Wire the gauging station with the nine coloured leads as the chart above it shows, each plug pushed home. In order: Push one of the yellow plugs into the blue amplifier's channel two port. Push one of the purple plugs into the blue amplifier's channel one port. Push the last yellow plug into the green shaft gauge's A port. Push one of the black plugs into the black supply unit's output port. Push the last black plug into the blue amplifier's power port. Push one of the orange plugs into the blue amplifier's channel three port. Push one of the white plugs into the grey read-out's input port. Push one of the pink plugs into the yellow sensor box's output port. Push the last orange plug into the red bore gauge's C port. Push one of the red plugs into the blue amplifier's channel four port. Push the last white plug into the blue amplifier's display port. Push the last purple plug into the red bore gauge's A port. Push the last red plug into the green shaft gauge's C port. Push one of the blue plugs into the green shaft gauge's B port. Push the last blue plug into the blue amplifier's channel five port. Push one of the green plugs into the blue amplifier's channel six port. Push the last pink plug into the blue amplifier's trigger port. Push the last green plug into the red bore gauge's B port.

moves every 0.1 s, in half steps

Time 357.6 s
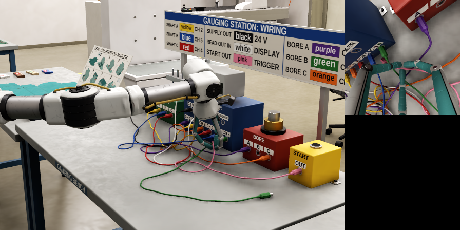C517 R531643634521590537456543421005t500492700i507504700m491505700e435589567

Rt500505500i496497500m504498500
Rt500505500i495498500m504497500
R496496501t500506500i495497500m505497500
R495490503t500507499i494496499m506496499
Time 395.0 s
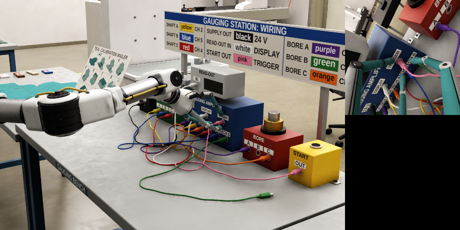C517 R533627650570555546454583470043t500472699i524514699m476514699e426588548

R480468489
R469452479499502504500
R465446459496502505500
R469456429495504509500
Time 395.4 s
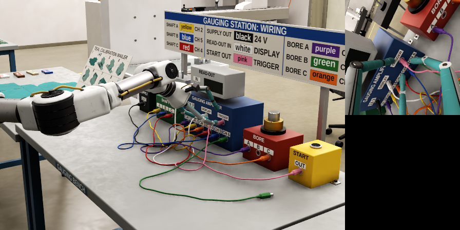C517 R529621647569556545452583470043t500472699i524514699m476514699e424587544

R483474399494506511500
R499498377494506513500
R511510367494506511500
R519518361494506511500e466514457
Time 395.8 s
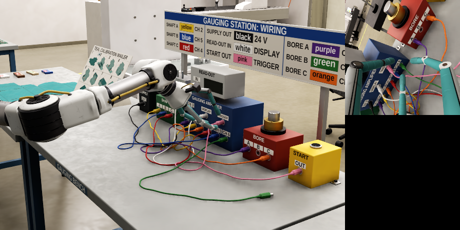C517 R529620626567562540446578469043t500472699i524514699m476514699e418588536

R526520359494508511500
R528520360494508513500
R532520361494508513500
R532520361494506513500
